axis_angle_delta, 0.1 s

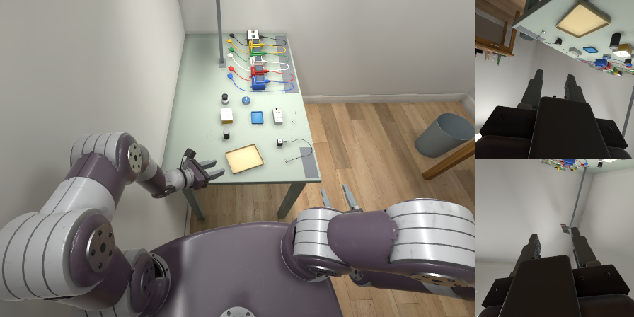R 214 -355 289, 99 -9 -7, 6 94 -33, 54. L 401 -11 220, 39 -77 -51, 88 48 -5, 39. Camera 7 -14 926, 51 -10 -86, -19 -98 0

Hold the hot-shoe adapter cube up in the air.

right position: 1.1 0.1 -0.2; rotation: -0.61 0.05 0.79 8.2
left position: 0.6 -1.1 0.6; rotation: -0.11 0.72 0.69 8.0; gripper: 2.4
